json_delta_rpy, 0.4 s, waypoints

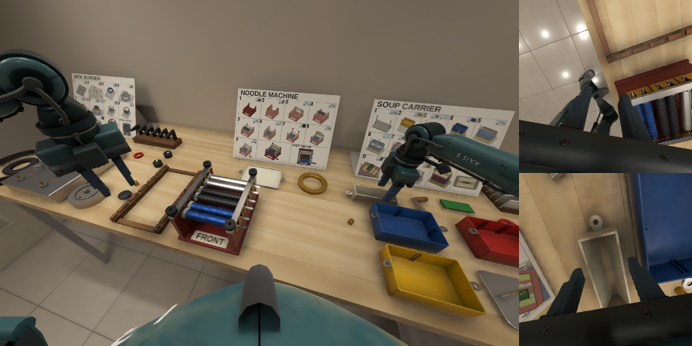R 509 -424 59, 0 0 -100, -96 27 0, 59. L 375 308 224, 0 0 -100, 68 -73 0, 36. Base. Head 0 42. Camera 113 0 494, 74 0 -67, 0 -100 0

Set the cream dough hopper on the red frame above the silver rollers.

{"right": {"position": {"x": 0.3, "y": -0.6, "z": -20.2}, "rotation": {"roll": 0.0, "pitch": -0.2, "yaw": 0.0}}, "left": {"position": {"x": -0.1, "y": 0.0, "z": 0.1}}, "base": {"forward": 0.1, "left": 0.0, "turn_left": 0.0}}
